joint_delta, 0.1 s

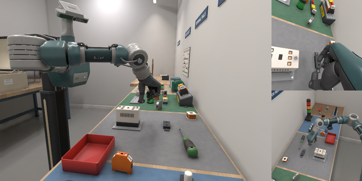R joints 97 53 -96 90 118 -61 -40, 564 -150 126, -2 0 -100, 33 94 0, 17, tips 17 24 106, 17 68 108, 6 43 75, -10 40 66, -21 39 60. Torso joints 597. Base. Camera 713 -770 302, -30 94 -19, 95 30 0

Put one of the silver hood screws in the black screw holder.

R483504516546512480445502t500496500i501498500m500500497r500501498l500501498 B500500500
